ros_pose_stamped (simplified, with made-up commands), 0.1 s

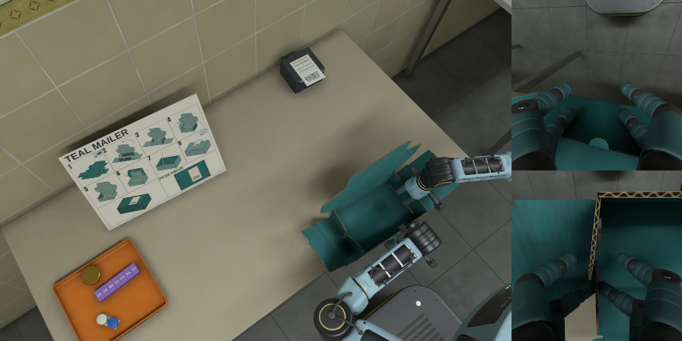R 464 -122 49, 13 0 -99, 5 100 0, 46, tips 18 -31 131, 19 31 131, -19 7 125, -19 -7 125. L 360 -8 47, 13 -22 -97, 1 98 -22, 57, tips 19 37 131, 19 -37 131, -19 -36 131, -19 37 131. Base. Camera 344 538 1331, 33 -23 -92, -58 -81 -1
right_pose: {position: {x: 0.4639, y: -0.1218, z: 0.0486}, orientation: {x: 0.023, y: 0.998, z: 0.000, w: 0.063}}
right_gripper: {position: 0.0461}
right_thumb: {thumb_x: 0.0185, thumb_y: -0.0312, thumb_z: 0.1309}
right_index: {index_x: 0.0186, index_y: 0.0311, index_z: 0.1309}
right_middle: {middle_x: -0.0186, middle_y: 0.0068, middle_z: 0.1248}
right_ring: {ring_x: -0.0186, ring_y: -0.0070, ring_z: 0.1253}
left_pose: {position: {x: 0.3605, y: -0.0081, z: 0.0472}, orientation: {x: 0.000, y: 0.992, z: -0.110, w: 0.065}}
left_gripper: {position: 0.0572}
left_thumb: {thumb_x: 0.0188, thumb_y: 0.0367, thumb_z: 0.1311}
left_index: {index_x: 0.0186, index_y: -0.0368, index_z: 0.1310}
left_middle: {middle_x: -0.0186, middle_y: -0.0360, middle_z: 0.1310}
left_ring: {ring_x: -0.0186, ring_y: 0.0366, ring_z: 0.1310}
base: {forward: 0.0000, left: 0.0000, turn_left: 0.000}

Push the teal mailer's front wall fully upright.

right_pose: {position: {x: 0.4638, y: -0.1219, z: 0.0475}, orientation: {x: 0.023, y: 0.998, z: 0.000, w: 0.061}}
right_gripper: {position: 0.0466}
right_thumb: {thumb_x: 0.0185, thumb_y: -0.0314, thumb_z: 0.1310}
right_index: {index_x: 0.0186, index_y: 0.0316, index_z: 0.1311}
right_middle: {middle_x: -0.0186, middle_y: -0.0054, middle_z: 0.1183}
right_ring: {ring_x: -0.0186, ring_y: 0.0055, ring_z: 0.1186}
left_pose: {position: {x: 0.3612, y: -0.0083, z: 0.0477}, orientation: {x: -0.001, y: 0.992, z: -0.110, w: 0.066}}
left_gripper: {position: 0.0578}
left_thumb: {thumb_x: 0.0188, thumb_y: 0.0362, thumb_z: 0.1311}
left_index: {index_x: 0.0186, index_y: -0.0369, index_z: 0.1310}
left_middle: {middle_x: -0.0186, middle_y: -0.0375, middle_z: 0.1310}
left_ring: {ring_x: -0.0186, ring_y: 0.0365, ring_z: 0.1310}
base: {forward: 0.0000, left: 0.0001, turn_left: 0.000}
